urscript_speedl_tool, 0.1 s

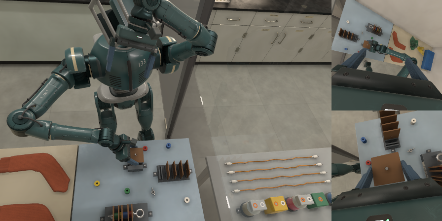R -25 991 394, 56 83 -1, 13 -9 -99, 75. L -54 499 470, -20 83 -52, -93 -33 -18, 110. Base. Camera 1153, 10 83 55, 99 -12 0

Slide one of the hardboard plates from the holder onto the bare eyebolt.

speedl(in_tool([-0.066, -0.008, 0.094, 0.14, 0.17, 0.12]), a=5) # right
rq_move(103) # right
speedl(in_tool([0.000, 0.000, 0.000, 0.00, 0.00, 0.00]), a=5) # left
rq_move(0) # left
set_base([0.000, 0.000, 0.00])
